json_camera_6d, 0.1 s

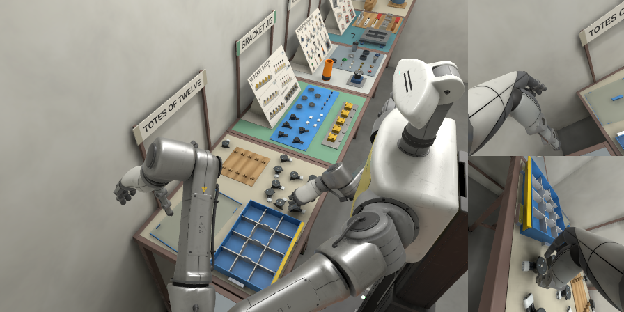R 259 203 1353, -19 43 88, -90 30 -33, 26, tips 14 21 134, 16 80 135, 7 47 79, -11 43 70. L -209 112 813, 3 71 70, 91 27 -32, 104, tips 9 10 133, 25 -112 135, 6 -113 135, -11 -113 131. Base. Camera 1133, -3 -71 -70
{"right": {"position": [0.259, 0.203, 1.353], "rotation": [0.405, 0.854, -0.328, -0.895, 0.296, -0.333], "gripper": 0.026, "thumb": [0.014, 0.021, 0.134], "index": [0.016, 0.080, 0.135], "middle": [0.007, 0.047, 0.079], "ring": [-0.011, 0.043, 0.070]}, "left": {"position": [-0.209, 0.112, 0.813], "rotation": [0.414, -0.646, 0.641, 0.910, 0.269, -0.317], "gripper": 0.104, "thumb": [0.009, 0.010, 0.133], "index": [0.025, -0.112, 0.135], "middle": [0.006, -0.113, 0.135], "ring": [-0.011, -0.113, 0.131]}, "base": [0.000, 0.000, 0.000]}

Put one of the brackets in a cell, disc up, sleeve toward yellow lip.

{"right": {"position": [0.260, 0.208, 1.358], "rotation": [0.405, 0.853, -0.328, -0.895, 0.296, -0.333], "gripper": 0.027, "thumb": [0.014, 0.020, 0.134], "index": [0.016, 0.081, 0.135], "middle": [0.007, 0.047, 0.081], "ring": [-0.011, 0.044, 0.072]}, "left": {"position": [-0.209, 0.112, 0.813], "rotation": [0.414, -0.646, 0.641, 0.910, 0.268, -0.317], "gripper": 0.104, "thumb": [0.009, 0.010, 0.133], "index": [0.025, -0.112, 0.135], "middle": [0.006, -0.113, 0.135], "ring": [-0.011, -0.113, 0.131]}, "base": [0.000, 0.000, 0.000]}
